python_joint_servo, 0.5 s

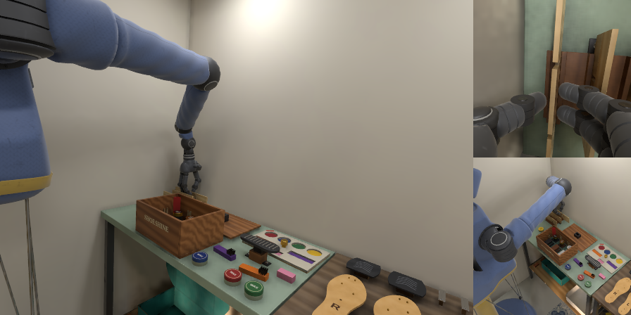R joints 96 -6 -125 64 -58 13 -12, 903 161 71, 12 -1 -99, -99 8 -12, 13, tips 0 -18 176, 15 17 178, -15 17 178. Torso joints 778. Base. Camera -38 -796 421, 81 57 -11, 58 -81 7
arm.servo_j([1.670, -0.098, -2.181, 1.121, -1.012, 0.222, -0.202])
arm.gripper.move(0.013)
arm.move_thumb(0.000, -0.018, 0.176)
arm.move_index(0.015, 0.017, 0.178)
arm.move_middle(-0.015, 0.017, 0.178)
torso.move(0.778)
base.move(0.000, 0.000, 0.000)

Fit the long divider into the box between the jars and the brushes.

arm.servo_j([1.669, -0.097, -2.182, 1.121, -1.011, 0.221, -0.202])
arm.gripper.move(0.004)
arm.move_thumb(0.000, -0.014, 0.176)
arm.move_index(0.015, 0.013, 0.178)
arm.move_middle(-0.015, 0.013, 0.178)
